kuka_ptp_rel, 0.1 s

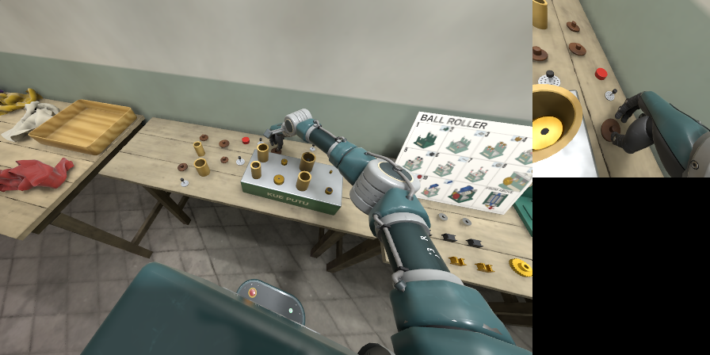R joints 72 -3 -86 46 70 -44 5, 663 189 51, 0 1 -100, 69 73 0, 25, tips 15 27 124, 24 67 125, 7 67 125, -10 40 66, -22 39 59. Torso joints 708. Base. Camera 122 25 618, 53 21 -82, 36 -93 0

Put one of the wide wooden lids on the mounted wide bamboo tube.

PTP_REL {A1 -0.26, A2 -0.07, A3 0.03, A4 -0.40, A5 0.07, A6 0.26, A7 -0.39}
GRIP(25.3)
